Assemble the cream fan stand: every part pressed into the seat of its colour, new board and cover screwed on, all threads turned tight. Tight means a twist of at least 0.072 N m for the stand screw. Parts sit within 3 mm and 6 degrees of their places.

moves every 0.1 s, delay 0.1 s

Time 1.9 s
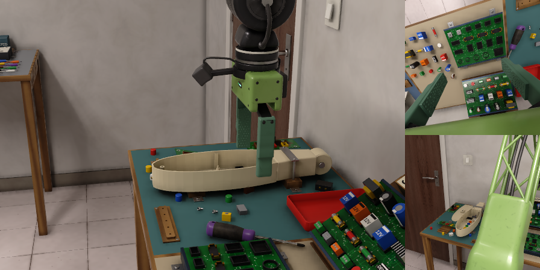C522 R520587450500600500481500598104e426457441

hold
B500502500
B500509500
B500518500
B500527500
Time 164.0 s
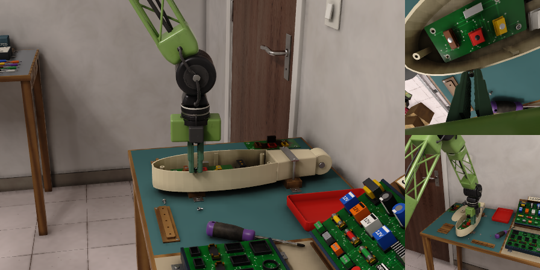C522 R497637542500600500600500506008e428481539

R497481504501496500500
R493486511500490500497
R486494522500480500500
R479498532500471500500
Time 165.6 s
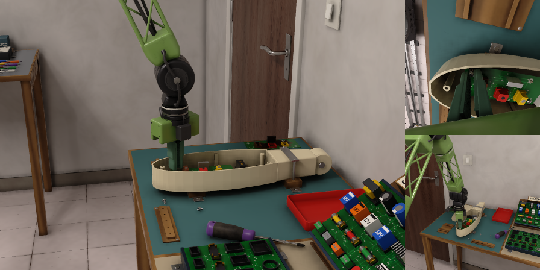C522 R485645561500600500580500560007e428482552

R500505500
R500505500
hold
hold
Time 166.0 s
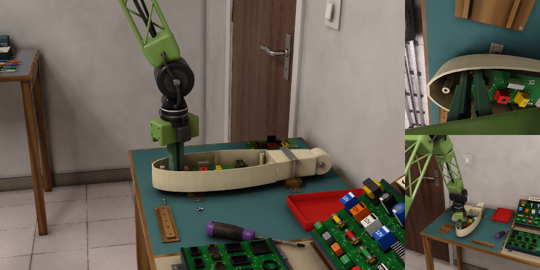C522 R485646561501600500580499560007e428482552

R499502501
R499501501
hold
R501500500
hold
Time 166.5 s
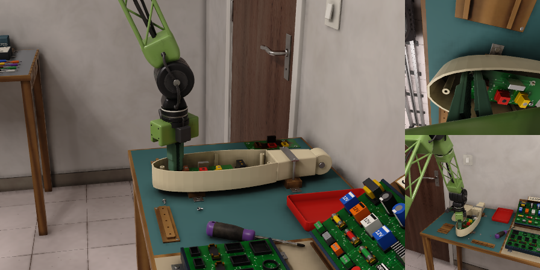C522 R485646561500600500580500560007e428482552

R501500499
hold
R500500499
hold
R499500500
hold
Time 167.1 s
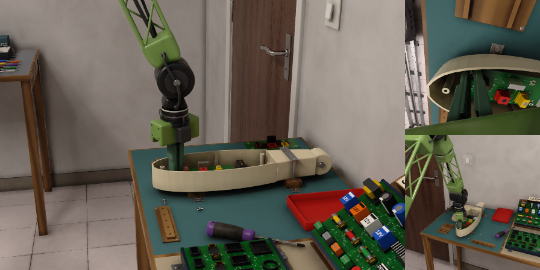C522 R485646561500600500580500560007e428482552

R500500501
hold
R501500501
R501501500
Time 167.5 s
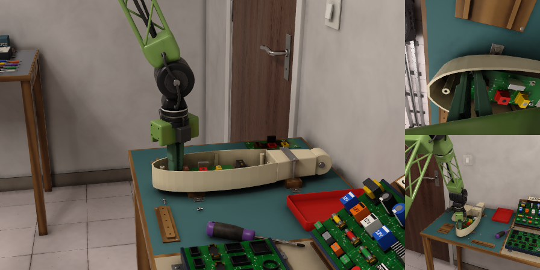C522 R485646561500600500580500560007e428482552

R500503500
hold
R500501500
hold
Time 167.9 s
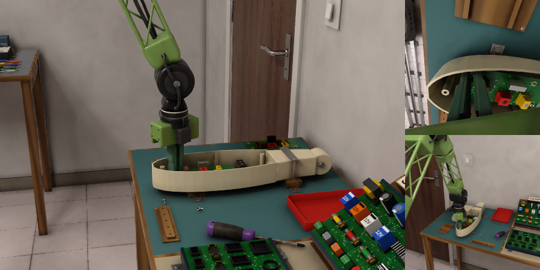C522 R485647561500600500580500560007e429483552

hold
R500500500500500500504
R500499500
hold
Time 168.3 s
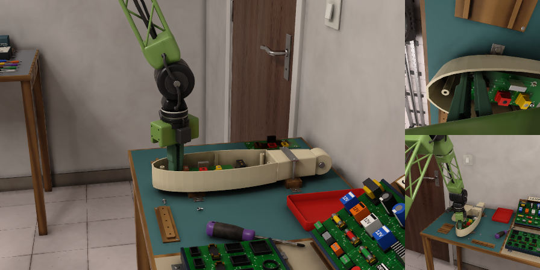C522 R485647561500600500580500560010e429483552

hold
R499501501
R497501503
R494500502
R493500500
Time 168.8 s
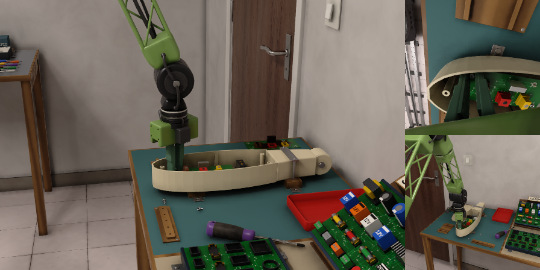C522 R484647561500600500580500560011e428483553

R497500497
R500500494
R505500497500500501500
R507500502
